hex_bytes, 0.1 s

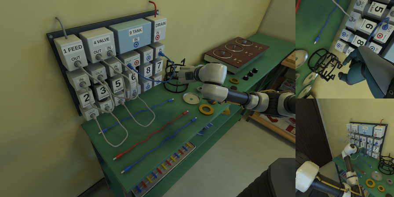R 203 453 665, 28 46 84, -94 29 16, 12, tips 15 28 124, 15 66 126, 6 44 74, -9 40 66, -21 39 59. Base. Camera 1481, 1 67 74, 100 -1 0

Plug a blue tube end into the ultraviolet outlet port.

93182A8BE85585F91BDED800800800800800800800800800800800800800800800800800800
